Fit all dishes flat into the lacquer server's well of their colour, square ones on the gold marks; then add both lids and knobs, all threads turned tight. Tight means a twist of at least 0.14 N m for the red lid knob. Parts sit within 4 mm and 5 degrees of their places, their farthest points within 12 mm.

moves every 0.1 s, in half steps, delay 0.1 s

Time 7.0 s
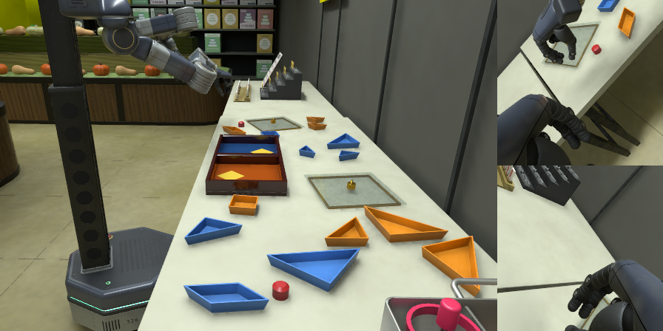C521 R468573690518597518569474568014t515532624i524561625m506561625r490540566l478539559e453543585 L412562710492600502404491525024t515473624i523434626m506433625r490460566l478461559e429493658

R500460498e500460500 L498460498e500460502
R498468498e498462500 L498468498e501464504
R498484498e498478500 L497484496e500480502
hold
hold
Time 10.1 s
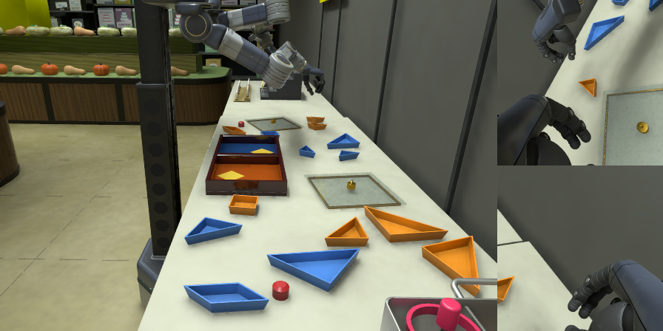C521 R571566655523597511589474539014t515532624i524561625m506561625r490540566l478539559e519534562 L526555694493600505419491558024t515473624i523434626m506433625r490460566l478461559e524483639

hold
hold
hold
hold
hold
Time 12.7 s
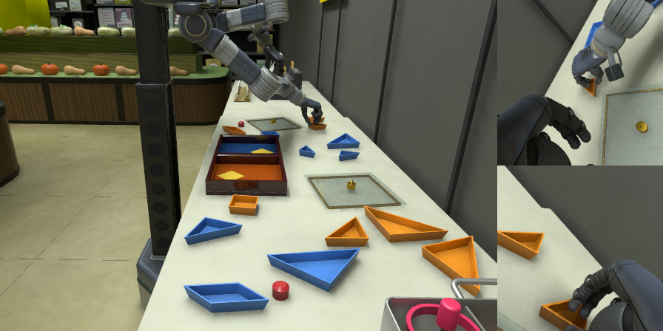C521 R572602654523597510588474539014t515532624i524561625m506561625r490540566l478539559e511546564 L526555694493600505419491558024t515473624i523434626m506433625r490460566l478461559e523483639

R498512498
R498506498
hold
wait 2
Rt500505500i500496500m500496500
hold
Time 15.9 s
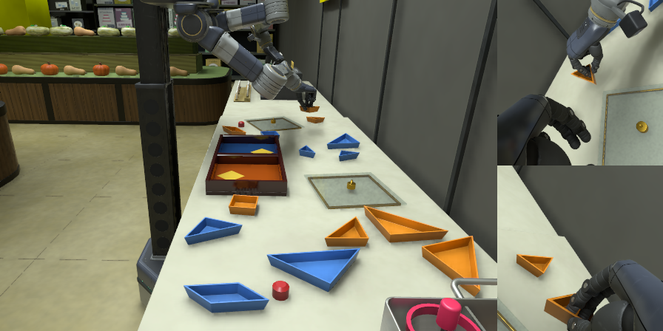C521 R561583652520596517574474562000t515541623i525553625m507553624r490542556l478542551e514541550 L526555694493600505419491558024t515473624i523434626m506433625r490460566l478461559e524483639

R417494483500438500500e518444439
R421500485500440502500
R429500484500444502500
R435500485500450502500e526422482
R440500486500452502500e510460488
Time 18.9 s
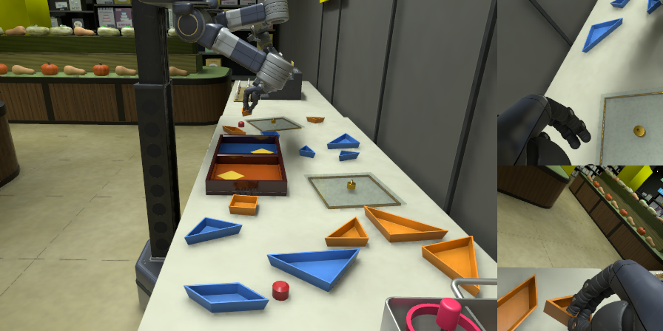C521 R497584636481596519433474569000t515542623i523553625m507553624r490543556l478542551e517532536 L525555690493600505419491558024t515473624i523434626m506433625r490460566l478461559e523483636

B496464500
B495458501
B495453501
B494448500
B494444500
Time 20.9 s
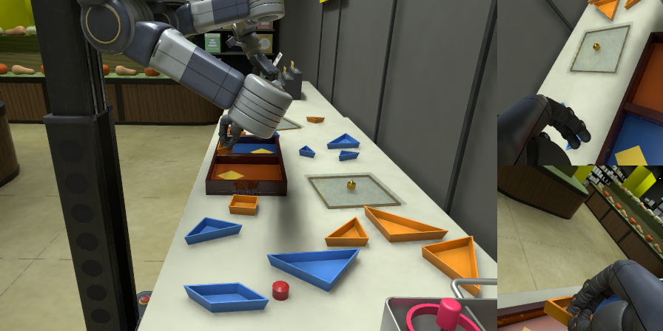C521 R482584507481596520432473568000t515542623i523553625m506553624r490543556l478542551e502532409 L509555561493600505418491557024t515473624i523434626m506433625r490460566l478461559e508483509

B496464501
B497470500
B498476500
B498483500
B498491500
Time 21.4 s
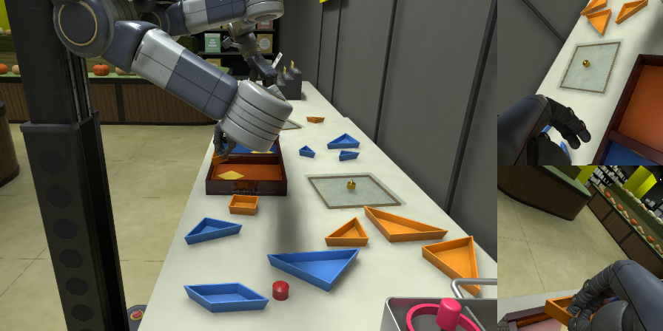C521 R480584489481596520432473568000t515542623i523553625m506553624r490543556l478542551e500532390 L507555543493600505418491557024t515473624i523434626m506433625r490460566l478461559e505483490

hold
hold
hold
hold
hold
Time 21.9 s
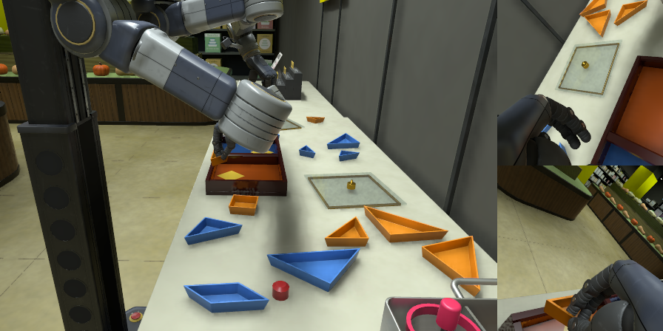C521 R479584489481596519432473568000t515542623i523553625m506553624r490543556l478542551e500532388 L507555543493600505418491557024t515473624i523434626m506433625r490460566l478461559e505483488

hold
hold
hold
R497508506
R496518513500502500500
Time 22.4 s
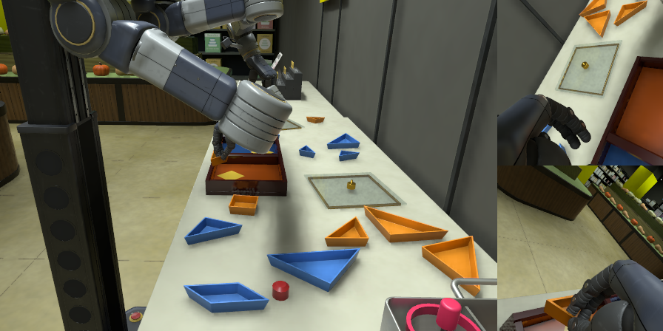C521 R479584489481596519432473568000t515542623i523553625m506553624r490543556l478542551e500532388 L507555542493600505418491557024t515473624i523434626m506433625r490460566l478461559e505483488

R497524510
R498526502
R496516499
R498504498
hold
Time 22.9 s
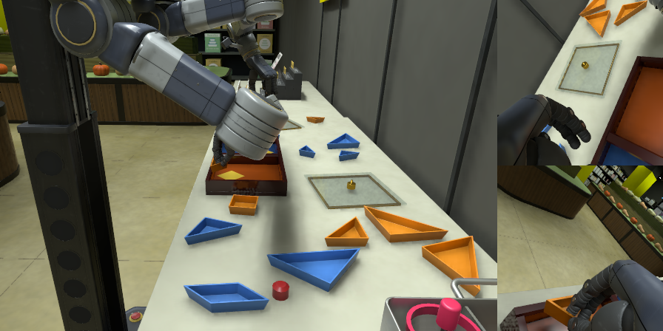C521 R479590491481596519433473569000t515542623i523553625m506553624r490543556l478542551e498535390 L507555542493600505418491557024t515473624i523434626m506433625r490460566l478461559e505483488

hold
R498512498
R499526496502502498500
R497532496e494510499
R498530498e494508503
R500526498500500498500
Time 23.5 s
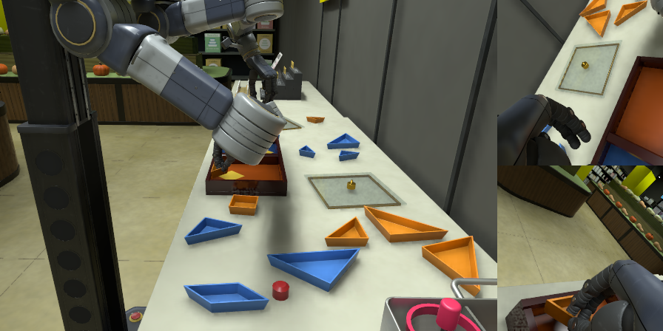C521 R479595490482596520433473569000t515542623i523553625m506553624r490543556l478542551e497537390 L507555543493600505418491557024t515473624i523434626m506433625r490460566l478461559e505483488

R498522498
R498518498
R498512500
R498508500
hold
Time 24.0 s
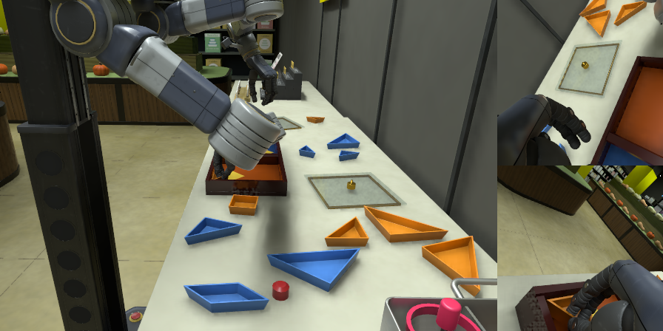C521 R479601490483596520433474569000t515542623i523553625m506553624r490543556l478542551e495540391 L507555543493600505418491557024t515473624i523434626m506433625r490460566l478461559e505483488

hold
R498500498t505528486i496484493m499486492 L498506514
Rt502510497i499494498m500495498 L500512532
Rt500499500i501501500m500501500 L502518546
Rt501498500i504501500m501502500 L502522556
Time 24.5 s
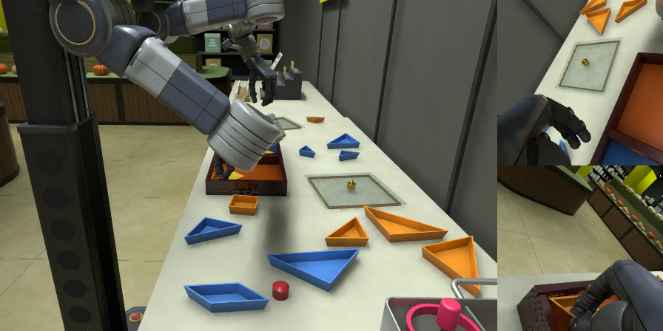C521 R479601490483596520433474569000t514541623i518554625m505553624r490543556l478542551e495541391 L507557546493600505418491557024t515473624i523434626m506433625r490460566l478461559e506485492

Rt500497500i502503500m500504500 L501520550
Rt500496500i501504500m500504500 L499516536e506508542
R498500498t500494500i501506500m500505500r500499502l500498504 L499508518
R498496498r500498506l500499503
R498478498i500502500m500503500r500499504l501498506 L498496498
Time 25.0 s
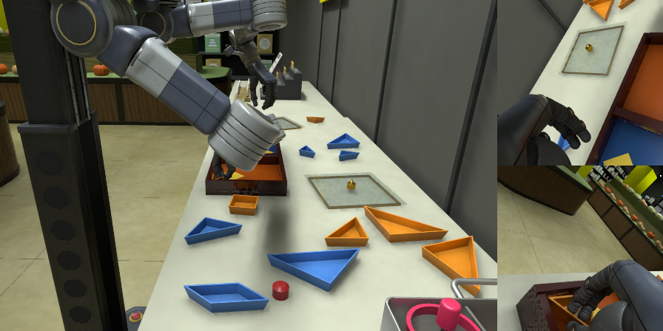C521 R479601490483596520433474569008t515536624i523559625m506558625r490543557l478541551e495541391 L508562558493600505418491557024t515473624i523434626m506433625r490460566l478461559e509489504

R503460495500502500500m500502501r500499503
R523452479500514500500t500499501r500500502l500500503e507474463
R547454457500526500500l500500502e497472436
R568468438500536500500r500500502l500500502e478482418
R584486424500544500500r500500502e463490412
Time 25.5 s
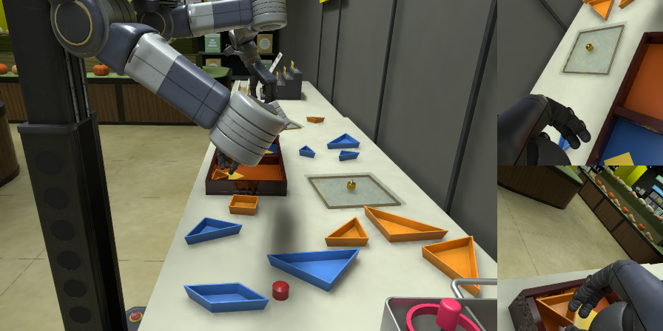C521 R485592486485596522440474576014t515532624i523561625m506562625r490541562l478540557e496536383 L508561558493600505418491557024t515473624i523434626m506433625r490460566l478461559e509489504

R592494419500550500500r500500502e456492415
R592498421500550500500r500500502e454494428
R592500422500548500500l500500501e455496442
R592500422498548500500r500499501e459494449
R592500422498550500500r500499501e464494459
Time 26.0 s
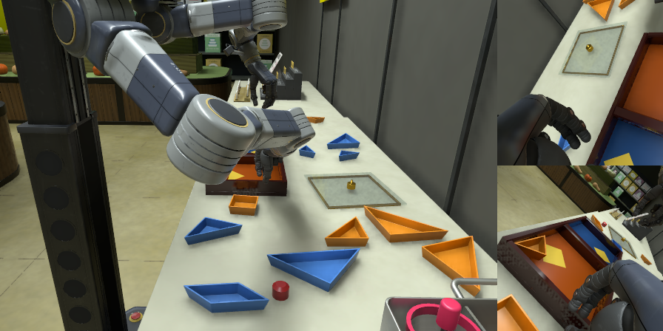C521 R511590464496596526481473594014t515532625i523561625m506562625r490541565l479539559e484533361 L508561557493600505418491557024t515473624i523434626m506433625r490460566l478461559e509489504

R594500420500550500500e469492466
R592498421500550500500e474492473
R592498422500548500500e481490480
R592500424500548500500e490488485
R592500424500550500500
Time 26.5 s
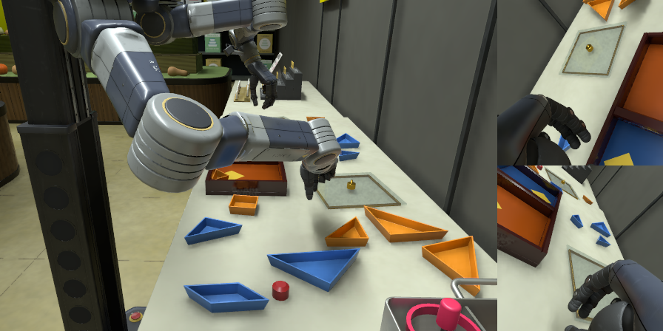C521 R538590442508596525527474593014t515532625i523561625m506562625r490540566l478539560e475531352 L508561557493600505418491557024t515473624i523434626m506433625r490460566l478461559e509489504

R592498424498550500500
R592498424498550498500e514476498
R592498424500550498500e523472503
R592498424500548500500e529470508
R592498424500548500500e538464515
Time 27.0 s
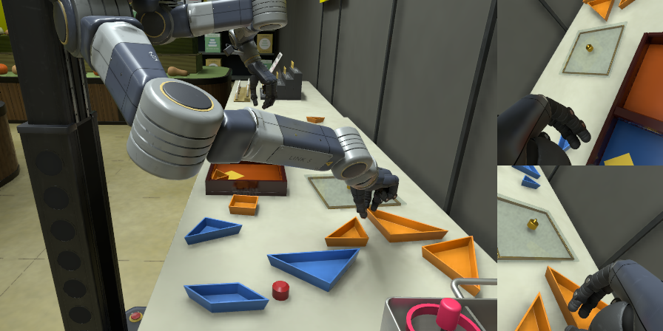C521 R565590420518597519567474569014t515532625i523561625m506562625r490540566l478539560e477526350 L508561557493600505418491557024t515473624i523434626m506433625r490460566l478461559e509489504

R591500427500548498500e545460522
R580504434498544498500e549464530
R567508446498538500500
R544516466500524500500
R522524483500512498500
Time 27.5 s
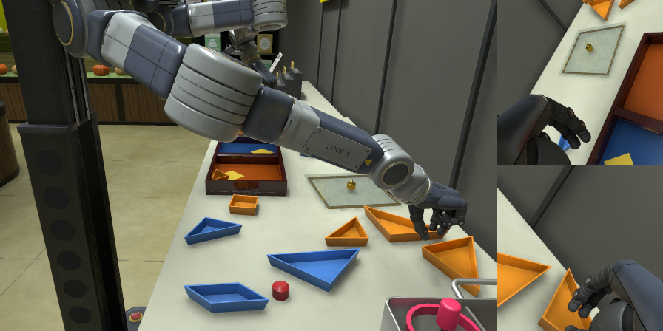C521 R588591400524597510590475535014t515532625i523561625m506562625r490540566l478539560e488517356 L508561557493600505418491557024t515473624i523434626m506433625r490460566l478461559e509489504

R505518493
R498506500498502500500
hold
hold
hold
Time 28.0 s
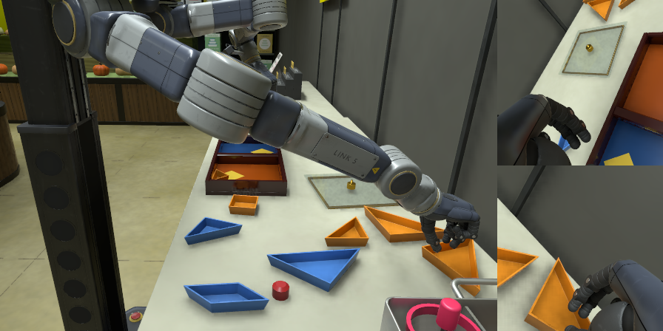C521 R592595397524597508592474530014t515532625i523561625m506562625r490540566l478539560e490519359 L508561557493600505418491557024t515473624i523434626m506433625r490460566l478461559e509489504

hold
R496496503 L498500500
hold
hold
hold
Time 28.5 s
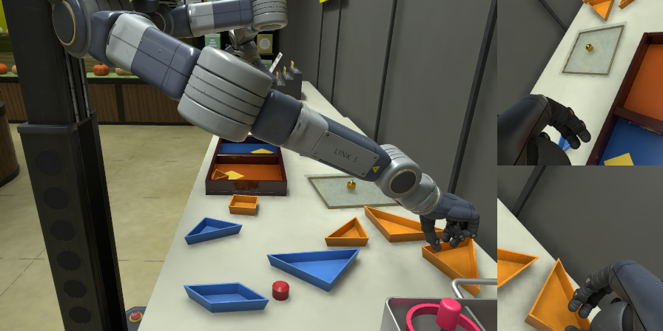C521 R592595397524597508592475530014t515532625i523561625m506562625r490540566l478539560e490518359 L508561557493600505418491557024t515473624i523434626m506433625r490460566l478461559e509489504

R496512503
R498528502
R498532502
R498530500
R498526500500500498500
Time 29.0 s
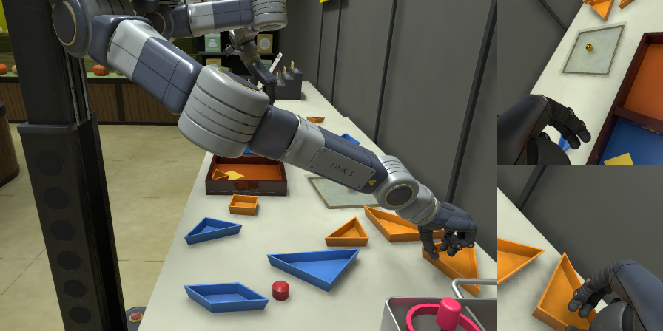C521 R592601398524597508592475530014t515532625i523561625m506562625r490540566l478539560e489524361 L508561557493600505418491557024t515473624i523434626m506433625r490460566l478461559e509489504

R496520501 L498500500
R496512501
R498504500
R496500503
R496498503
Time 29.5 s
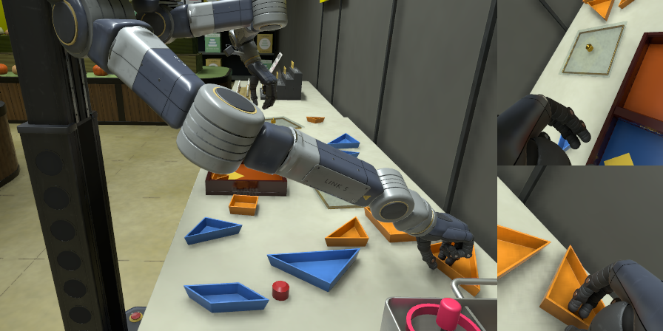C521 R592605397525597508592474530014t515532625i523561625m506562625r490540566l478539560e488530363 L508562557493600505418491557024t515473624i523434626m506433625r490460566l478461559e509489504

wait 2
Rt500506500i500495500m500495500
hold
Rt500506500i500495500m500494500
Rt500506500i500495500m500494500
Rt500506500i500495500m500494500
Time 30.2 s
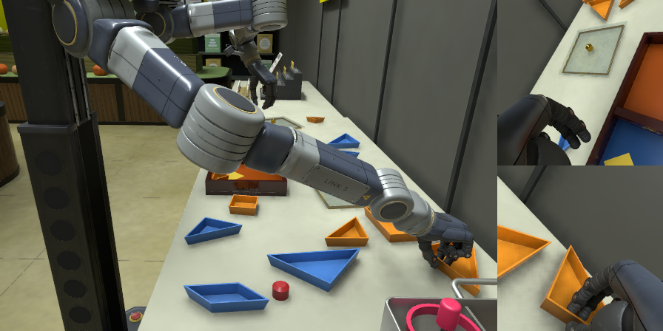C521 R592605398525597508592474530004t515537625i523556625m506557626r490540566l478539560e488530363 L508562557493600505418491557024t515473624i523434626m506433625r490460566l478461559e509489504

Rt500503499i500497500m500499499
Rt502518493i498493497m499493496r500500499l501500498
Rt504533483i497486493m499486491r500500497
Rt506541475i495480489m498480488l501500497
Rr500500497
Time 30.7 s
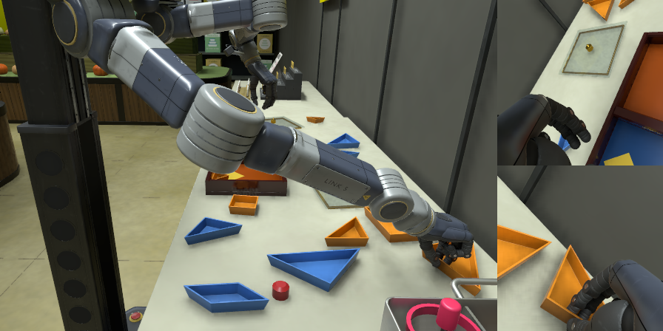C521 R592605398525597508592474530000t515541624i524554626m507554625r490540565l479539559e488530363 L508562557493600505418491557024t515473624i523434626m506433625r490460566l478461559e509489504

Rt505540476i494480490m495479488r500500497l500500497
Rm496479487r500500497
Rm497479487r500500497l500500498
Rt506540476r500500497l500501498
hold
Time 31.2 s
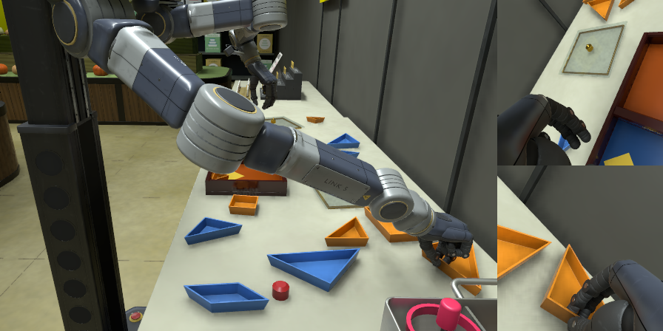C521 R592605398525597508592474530000t515542624i524553625m507554625r491540560l479540555e488530363 L508562557493600505418491557024t515473624i523434626m506433625r490460566l478461559e509489504

Ri495479489r500501498l500501498
hold
hold
R498488500r499501499l500501498
R498468500e509470491
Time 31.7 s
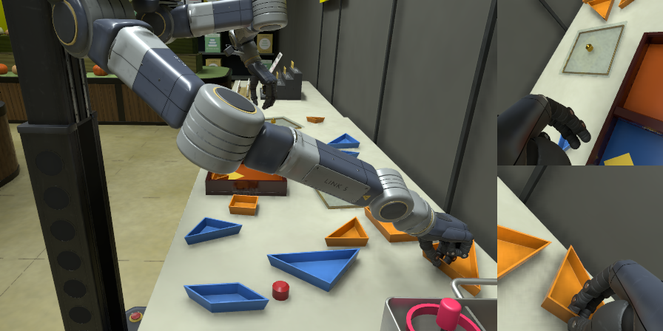C521 R592605398525597508592474530000t515542624i523554625m506554625r491541558l479541552e488530363 L508562557493600505418491557024t515473624i523434626m506433625r490460566l478461559e509489504

R495446505e513442480
R491426509500498500500r500501499e515422476
R483422523500496500500e516410482
R471430538502494498500e515400492
R462440548502492498500e510418497 Le500502498
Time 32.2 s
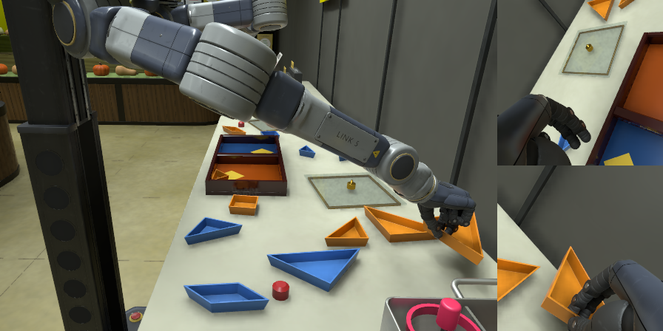C521 R590588401525596508591473532000t515542624i523554625m506554625r490542556l478542551e491512358 L508561557493600505418491557024t515473624i523434626m506433625r490460566l478461559e509489504

R455454557502490498500e485482482
R451468565504490497500e470538472
R449474570504488497500e475544479
R442482579501484496500e482544490
R434488592501482494500
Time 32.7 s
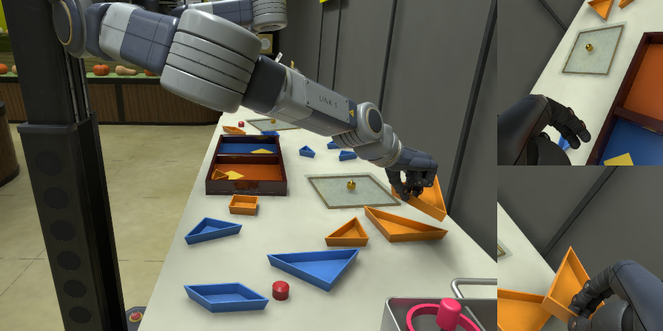C521 R578578418527596513586470541000t515542624i523554625m506554625r490542556l478542551e487509352 L508562557493600505418491557024t515473624i523434626m506433625r490460566l478461559e509489504

R431492599503482494500
R431498599503482495500
R431500599503482495500
R431500599503482495500e502548528
R431500599503482495500e506542531
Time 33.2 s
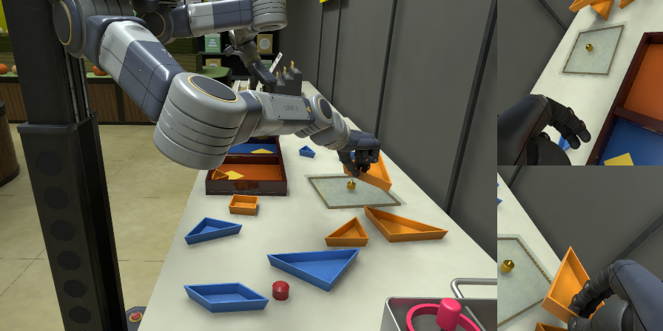C521 R559577446529594520576465554000t515542624i523554625m506554625r490542556l478542551e483525355 L508562557493600505418491557024t515473624i523434626m506433625r490460566l478461559e509489504

R433500596505482495500
R437500586506484497500
R447502572504486497500 L498498500
R463508552502490498500
R476514530502494498500
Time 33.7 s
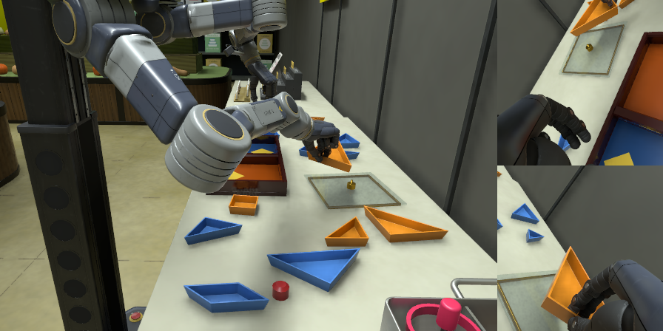C521 R543578470528592528566460564000t515542624i523554625m506554625r490542556l478542551e484537364 L508562558493600505418491557024t515473624i523434626m506433625r490460566l478461559e509489504

R488512512
R494504503
hold
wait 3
R500500498
R499500496
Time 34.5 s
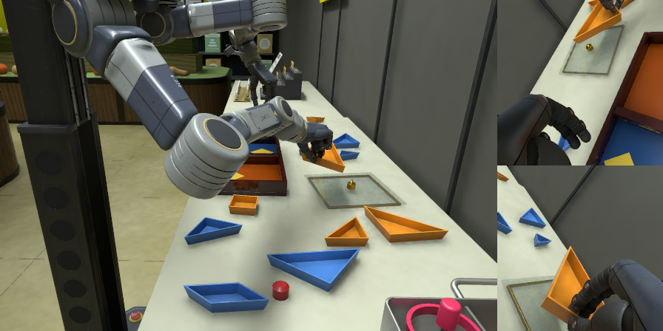C521 R541579472528592529565460565000t515542624i523554625m506554625r490542556l478542551e483541367 L508562558493600505418491557024t515473624i523434626m506433625r490460566l478461559e509489504

hold
hold
hold
B498502500
B490508500
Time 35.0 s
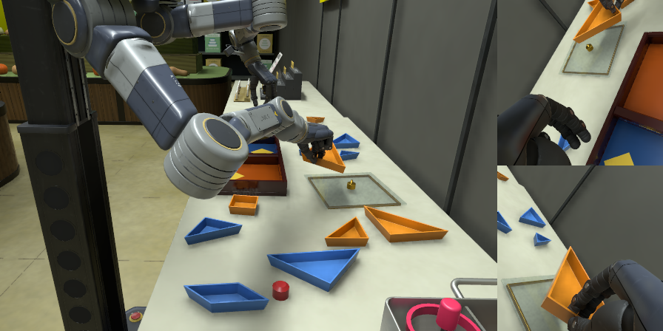C521 R542580472528592529565460565000t515542624i523554625m506554625r490542556l478542551e483541366 L508562558493600505418491557024t515473624i523434626m506433625r490460566l478461559e509489504

Rt507539477r500501499 B478517500
B468525499
R487494510498500498500 B460531499
R493496507 B455535499
B455535500
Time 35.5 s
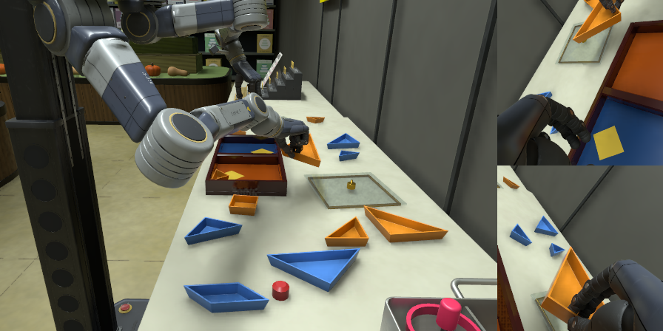C521 R525579484528592528565460565000t515542624i523554625m506554625r490543556l478542551e469541377 L492561570493600505418491557024t515473624i523434626m506433625r490460566l478461559e496489514

B458533500
B464528499
B473521499
B484512500
hold
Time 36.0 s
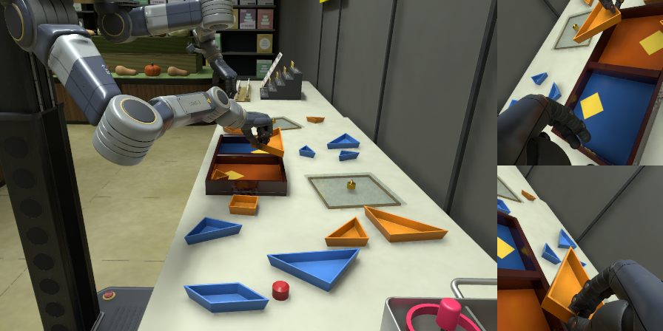C521 R505579500529592528565460565000t515542624i523554625m506554625r490543556l478542551e448541394 L472562586493600505419492557024t515473624i523434626m506433625r490460566l478461559e475489531

hold
hold
hold
hold
hold
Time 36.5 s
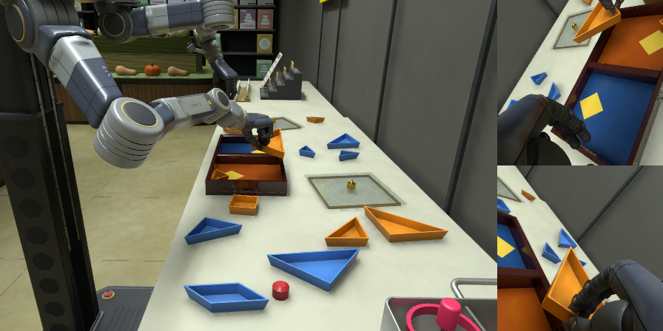C521 R506580499528592528565460564000t515542624i523554625m506554625r490543556l478542551e447541394 L473562585493600505419491557024t515473624i523434626m506433625r490460566l478461559e473489532

hold
hold
hold
hold
R497508494
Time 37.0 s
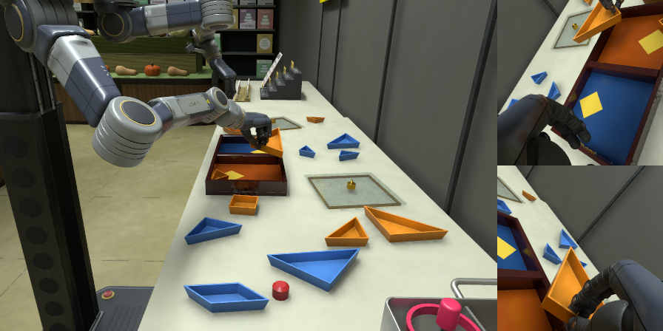C521 R506580500528592528565460564000t515542624i523554625m506554625r490543556l478542551e446541395 L472562586493600505419491557024t515473624i523434626m506433625r490460566l478461559e473489532

R494516489500502500500
R497524490
R497526496
R498516498
hold
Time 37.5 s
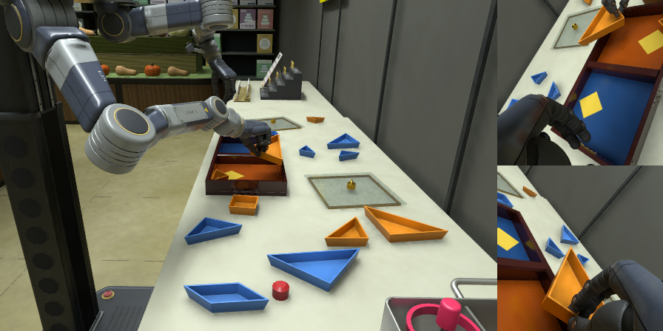C521 R505585498529592528566460564000t515542624i523554625m506554625r490543556l478542551e443544395 L472562586493600505419491557024t515473624i523434626m506433625r490460566l478461559e473489532

hold
R498498500
R498500500
R498504500495500505500
R498510500489500510500
R500518502489498510500
R500528502491498507500
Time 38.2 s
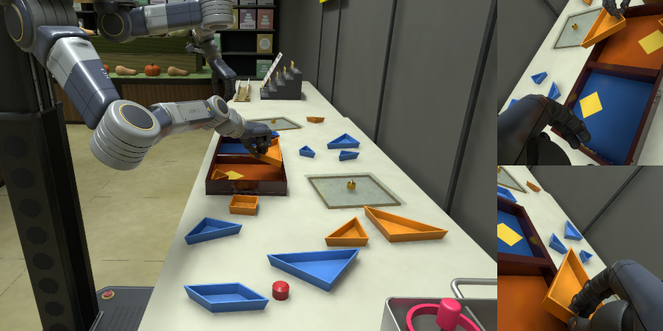C521 R505587498525594524567465565000t515542624i523554625m506554625r490543556l478542551e446542395 L472561586493600505419491557024t515473624i523434626m506433625r490460566l478461559e473489532

R498538500495500505500
R496544499
R498540498m498479486
R498532498e497510508
R498526500e501504506
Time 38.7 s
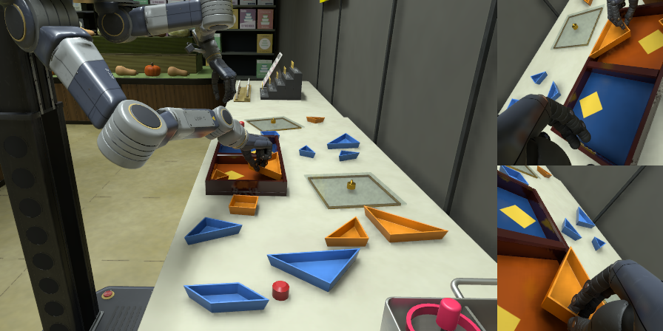C521 R505597498521596520568471567000t515542624i523554625m506553625r490543556l478542551e447543398 L472562586493600505419491557024t515473624i523434626m506433625r490460566l478461559e473489532

R498520500e499506506
R498512500e497506505
Re499504504
R498500498
hold
